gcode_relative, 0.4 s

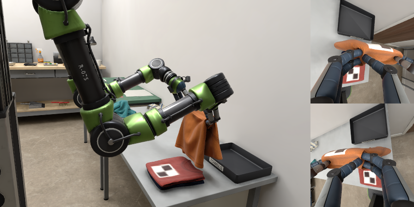R 613 -130 1081, 44 36 -82, -1 -91 -41, 0, tips 0 -8 143, 12 7 145, -12 8 145. L 613 12 1082, 44 -37 -82, -1 -91 41, 0, tips 0 8 143, 12 -8 145, -12 -8 145. Base. Camera 53 -829 1372, 41 87 -27, 91 -41 5

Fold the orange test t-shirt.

T1 G91 G1 X0.0 Y0.0 Z0.0 A0.0 B0.0 C0.0 S0.1
T2 G91 G1 X0.0 Y0.0 Z0.0 A0.0 B0.0 C0.0 S0.1
